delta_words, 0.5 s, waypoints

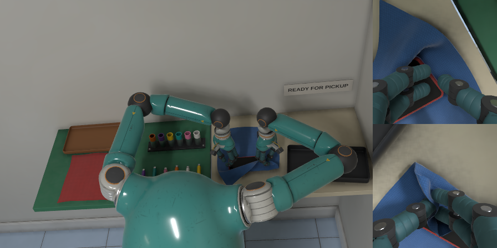R 122 1392 1160, -2 100 -1, -79 -2 -61, 0, tips 0 -7 146, 12 4 147, -12 6 148. L -37 1388 1174, 1 100 -1, -78 2 62, 7, tips 0 12 146, 12 -12 146, -12 -12 146. Base. Camera 1428, -10 70 71, 99 14 0

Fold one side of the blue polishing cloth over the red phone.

R left 1 up 16 near 22 ccw 33t500511495i500492497m500491496 L left 3 up 26 near 13 cw 27 open 33t500517500i500484500m500484500 B500501500
